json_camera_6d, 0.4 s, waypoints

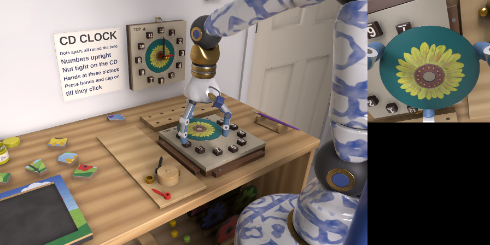R 42 17 842, -4 89 46, -99 -10 11, 114, tips 0 -66 147, 57 33 147, -55 32 147. Base. Camera 489, 3 -89 -46
{"arm": {"position": [0.042, 0.017, 0.842], "rotation": [-0.144, 0.447, -0.883, -0.989, -0.099, 0.111], "gripper": 0.114, "thumb": [0.000, -0.066, 0.147], "index": [0.057, 0.033, 0.147], "middle": [-0.055, 0.032, 0.147]}, "base": [0.000, 0.000, 0.000]}

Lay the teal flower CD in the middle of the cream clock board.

{"arm": {"position": [0.079, 0.009, 0.901], "rotation": [-0.158, 0.452, -0.878, -0.987, -0.101, 0.125], "gripper": 0.110, "thumb": [0.000, -0.064, 0.147], "index": [0.055, 0.032, 0.147], "middle": [-0.053, 0.031, 0.147]}, "base": [0.000, 0.000, 0.000]}
